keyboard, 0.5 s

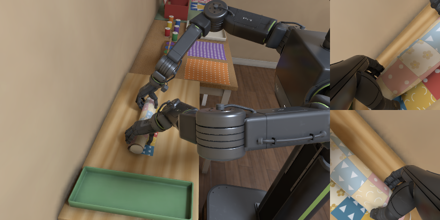R -27 630 787, 19 98 -1, -98 19 6, 44, tips 13 9 104, 17 66 105, 3 65 105, -11 64 102, -23 62 92. L -48 634 597, -13 99 0, 97 13 -19, 55, tips 12 -6 104, 18 -73 105, 3 -73 105, -11 -73 102, -23 -75 92. Base. Camera 661, 4 63 77, 100 -7 0

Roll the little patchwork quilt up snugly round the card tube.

R> d3 r2 s2 i3 j21 x15 thumb -1 -5 1 index 0 3 0 middle 0 3 1 ring 0 4 0 little -1 3 0 L> a4 w2 k3 l26 x24 thumb 0 -8 0 index 0 5 0 middle 0 4 0 ring 1 9 0 little 0 8 0
